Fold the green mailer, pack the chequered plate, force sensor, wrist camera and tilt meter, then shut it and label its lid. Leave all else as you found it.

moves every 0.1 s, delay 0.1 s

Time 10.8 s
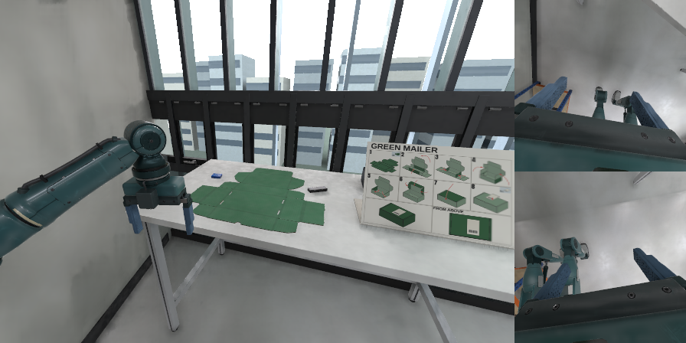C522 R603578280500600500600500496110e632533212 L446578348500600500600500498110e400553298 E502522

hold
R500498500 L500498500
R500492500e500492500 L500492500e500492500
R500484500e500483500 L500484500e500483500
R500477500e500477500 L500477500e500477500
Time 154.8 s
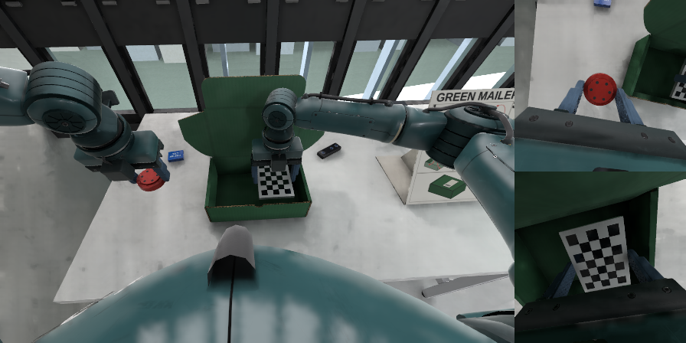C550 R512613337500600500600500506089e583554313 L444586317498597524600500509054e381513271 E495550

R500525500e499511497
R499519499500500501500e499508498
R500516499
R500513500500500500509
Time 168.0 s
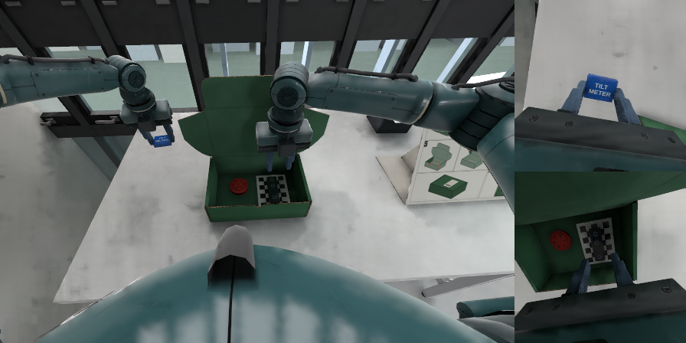C550 R515596337498600506599501516037e586545313 L426605366497599514598500521049e400528295 E495550

R527465505515474505500 L476469463499502500500
R527467505514473507500 L478470462499502500500
R527466504514472508503 L484471461499503500500e473487464
R526466503513473509500 L505480464499503500500e484488475
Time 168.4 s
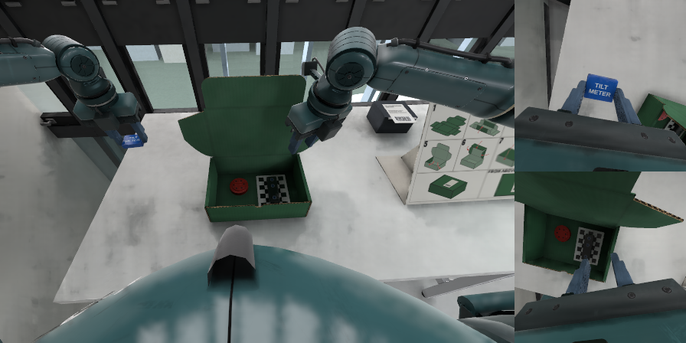C550 R527581340483595525585501553037e604539304 L417591350498599515598500518049e385520280 E495550

R526466503512473511500 L526490468499503500500e495490489
R525467504511473513500 L541500476499502501500
R523469505510472513500 L548507483500502501500
R519473511508472514500 L551510487500502500500
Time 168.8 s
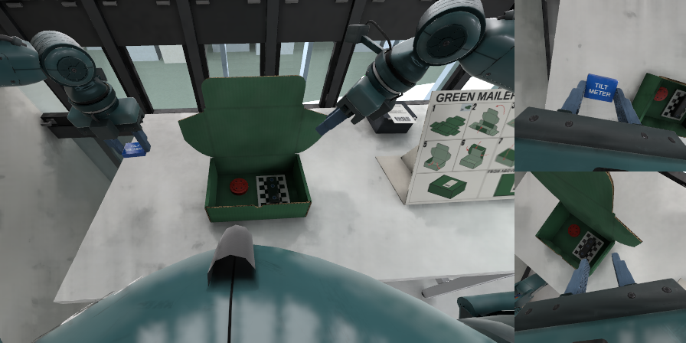C550 R538566341456585530557501582040e621538287 L429588338498599514599500514049e382516274 E495550

R514479518507472516500 L551511488500502499500e522495523
R509486527506472517500 L551511488500502499500e526494524
R505492533504473516500 L551510487500503500500e529496525
R501496534502475515500 L551510487e532498526
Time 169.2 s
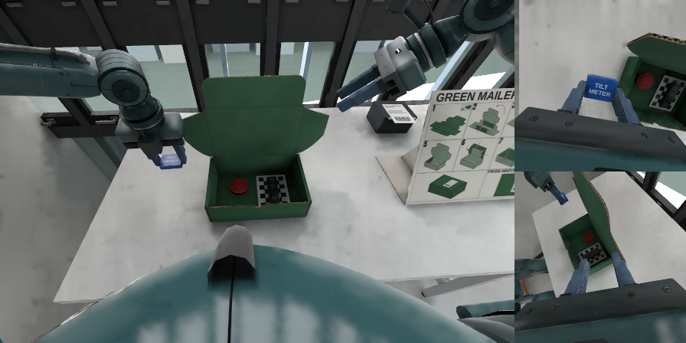C550 R544558350429569514520501598040e624540282 L451593333498599514599500511049e392513284 E495550

R500497531501478513500 L551510488500502499500e535499525
R500499519501487508500 L551510488500502499500e538501524
R500500506 L550510487500502500500e539503522
R501499500501500500500 L547509487500502500500e539505520
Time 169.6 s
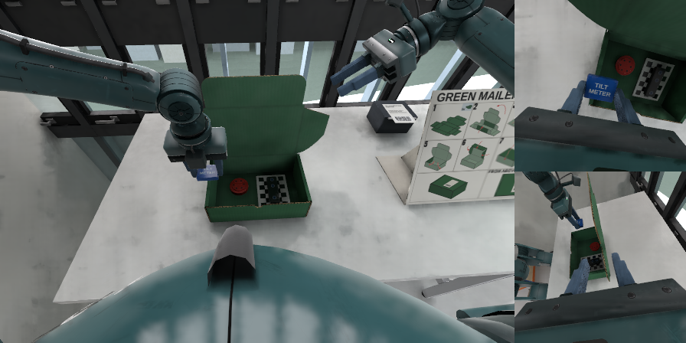C550 R544557360418557494494501600040e613544295 L473597328499599514600500508049e407513295 E495550

L540507490500502500500e534503515
L524505495e520502508
R500501500 Le506501502
L500500500500500499500
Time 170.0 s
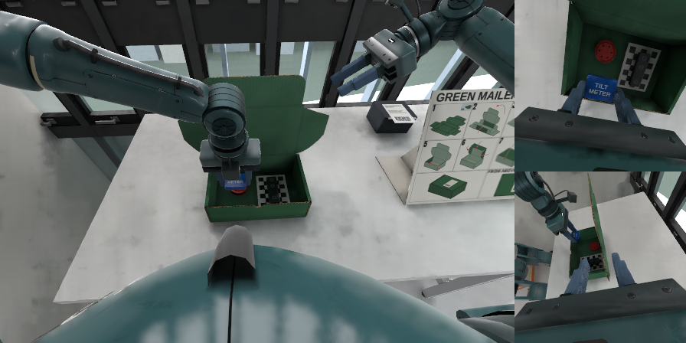C550 R544557360418557495494500600040e613544295 L487600325499599514600501506049e421514302 E495550

hold
L500502500
L500512501
L501524502
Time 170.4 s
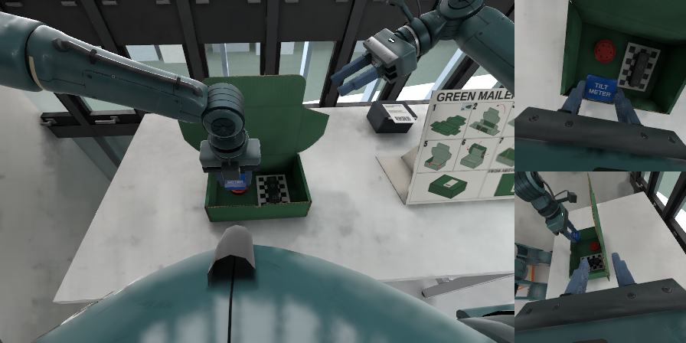C550 R544556360418557495494500600040e613544295 L487600325499599514600500506049e420514302 E495550

L501531501
L501532501
L500532500e508517506
L500531500e508515505
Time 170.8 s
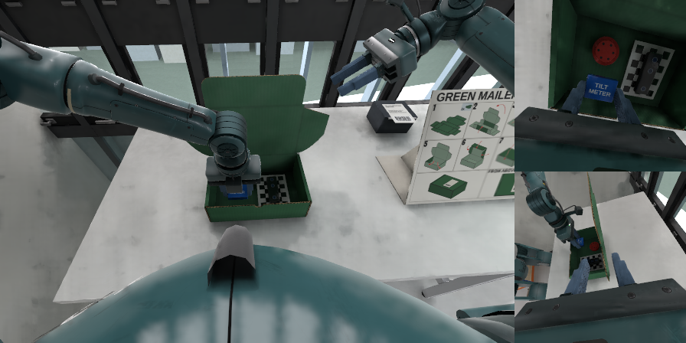C550 R544556360418557495494500600040e613545295 L487614325499599514600500506049e423522304 E495550

L500525500
L500520500
L500515500
L500513500
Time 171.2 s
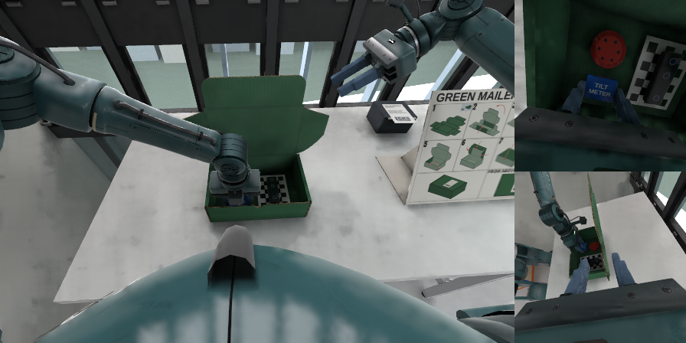C550 R544557360418557495494500600040e613545295 L487624325499599514600500506049e425528306 E495550

L500507500
L500502500500500500514
L500501500500500500508
hold
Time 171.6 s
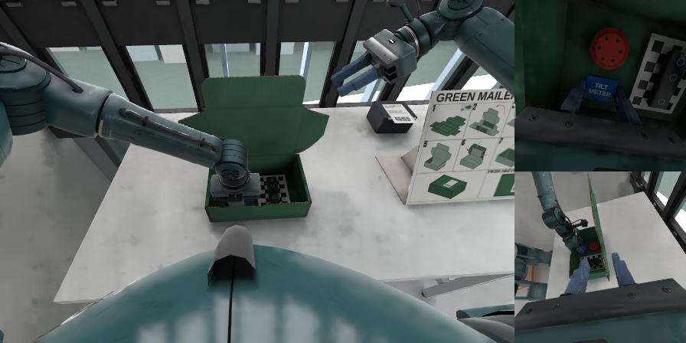C550 R544557360418557495494500600040e613545295 L487627325499599514600500506055e426531306 E495550

hold
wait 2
L500481500
L500461500e493474495
L500449500e491467492
